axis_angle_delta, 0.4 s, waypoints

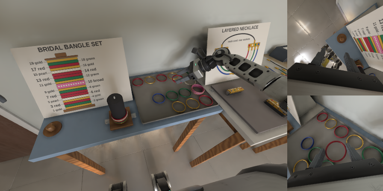R 551 -305 65, 35 61 -71, 87 -50 0, 67. L 357 354 227, 0 0 -100, 70 -71 0, 60. Base. Head -11 48. Camera 117 -16 452, 65 -13 -75, -20 -98 0

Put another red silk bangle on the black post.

right position: -5.8 12.5 7.4; rotation: 0.02 0.03 1.00 7.8; gripper: 6.2
left position: 0.0 0.0 0.0
base: 0.0 0.0 0.0
